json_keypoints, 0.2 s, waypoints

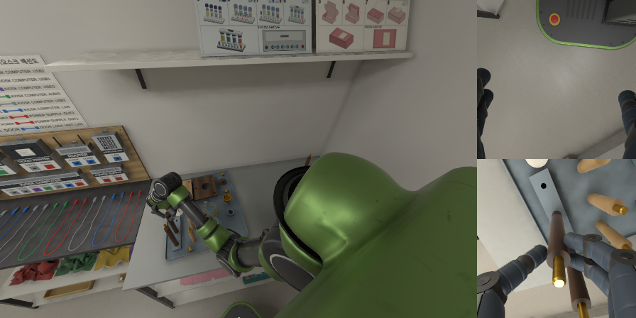R 589 -117 942, -1 0 -100, -75 -66 1, 17, tips 0 -17 145, 12 16 147, -12 17 146. L 74 221 742, 12 0 -99, -99 0 -12, 126, tips 0 75 145, 12 -74 147, -12 -74 147. Base. Head -47 41. Camera 89 -61 1616, 52 -55 -65, -73 -68 0
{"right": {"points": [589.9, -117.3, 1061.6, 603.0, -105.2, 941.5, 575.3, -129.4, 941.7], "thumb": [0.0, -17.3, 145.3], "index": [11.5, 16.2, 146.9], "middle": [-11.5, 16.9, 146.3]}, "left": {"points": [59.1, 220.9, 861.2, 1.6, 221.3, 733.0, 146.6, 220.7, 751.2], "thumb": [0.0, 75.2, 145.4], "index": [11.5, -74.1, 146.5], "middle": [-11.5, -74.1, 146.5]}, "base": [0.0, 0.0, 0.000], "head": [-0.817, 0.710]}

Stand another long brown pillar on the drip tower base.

{"right": {"points": [590.3, -117.2, 1061.8, 597.1, -110.7, 941.7, 582.0, -123.9, 941.8], "thumb": [0.0, -17.6, 145.4], "index": [11.5, 14.6, 146.1], "middle": [-11.5, 11.8, 146.3]}, "left": {"points": [59.3, 221.0, 861.2, 1.8, 221.3, 733.0, 146.7, 220.7, 751.2]}, "base": [-0.1, 0.2, 0.000]}
